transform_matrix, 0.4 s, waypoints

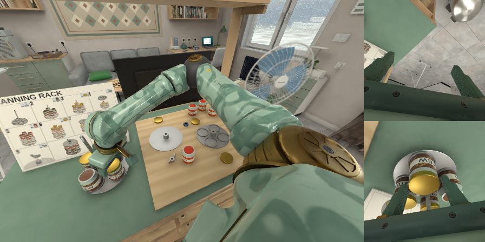R 513 -104 88, 31 15 -94, -43 90 0, 65. L 443 315 309, 43 -1 -90, -1 100 -1, 110. Base. Head -52 39. Camera 160 -67 489, 48 -61 -63, -78 -62 0
right matrix: -0.850 -0.426 0.311 0.513 -0.401 0.905 0.145 -0.104 -0.343 -0.001 -0.939 0.088; gripper: 0.065
left matrix: -0.904 -0.007 0.427 0.443 -0.010 1.000 -0.005 0.315 -0.427 -0.009 -0.904 0.309; gripper: 0.110
base: 0.000 0.000 0.000
head: -0.902 0.681

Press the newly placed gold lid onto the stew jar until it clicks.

right matrix: -0.848 -0.427 0.312 0.513 -0.401 0.904 0.147 -0.103 -0.345 -0.001 -0.939 0.097
